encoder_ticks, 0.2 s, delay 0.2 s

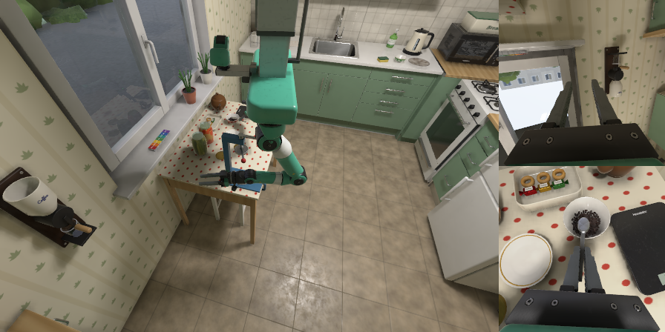R joints 77 10 84 -150 71 -47, 209 -581 70, 55 -27 -79, -52 -85 -8, 8. L joints 6 -38 136 5 -14 -5, 318 228 285, 99 8 -10, -8 100 0, 38. Torso joints 324. Base. Camera 26 906 1174, 5 -66 -75, -100 -7 0
2919,2166,3004,342,2854,1508,8,2118,1617,3595,2109,1889,1988,38,324,0,0,2048

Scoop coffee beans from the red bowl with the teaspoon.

3030,2085,2902,655,2690,1118,0,2117,1617,3595,2106,1889,1991,38,324,0,0,2048
